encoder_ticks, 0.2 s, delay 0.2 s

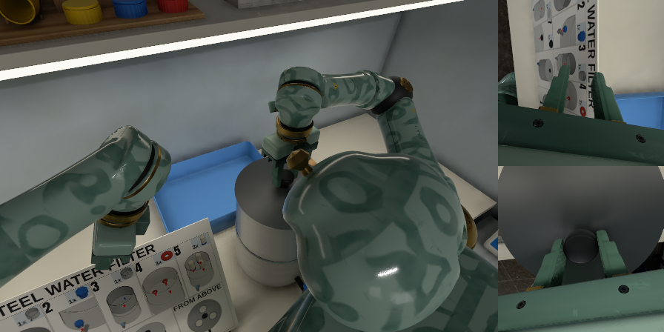R joints 118 47 -76 126 -112 132 44, 357 -182 321, 1 0 -100, -15 -99 0, 38. L joints 140 36 -99 119 -122 132 93, 416 192 354, 26 33 -91, 88 -46 9, 28. Torso joints 288. Base. Camera 91 196 784, 51 -51 -69, -68 -73 3
3388,2586,1183,3477,778,3546,2543,38,3636,2460,919,3406,663,3546,3109,28,288,0,0,2048

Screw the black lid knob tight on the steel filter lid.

3342,2577,1226,3480,736,3589,2963,34,3637,2460,919,3406,663,3546,3109,28,287,0,0,2048
